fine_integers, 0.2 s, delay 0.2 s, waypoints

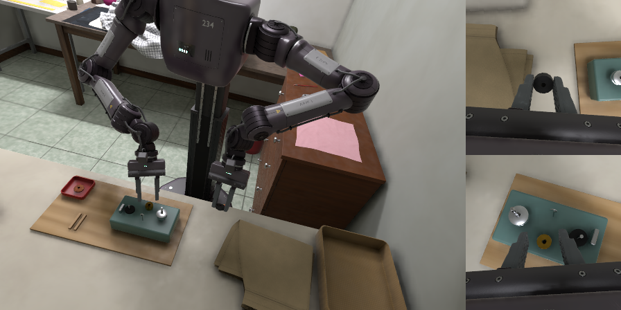R 469 6 117, 49 29 -82, 50 -86 0, 42. L 458 242 194, 53 3 -85, -1 -100 -4, 27. Camera 937 317 840, -73 -11 -67, -30 94 17
46922,585,11736,-27583,-7445,-8630,4244,45798,24175,19372,-29870,359,-8516,2696

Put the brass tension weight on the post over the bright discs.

46950,684,10470,-27574,-7502,-8620,4244,45786,24226,19363,-29878,353,-8523,1524
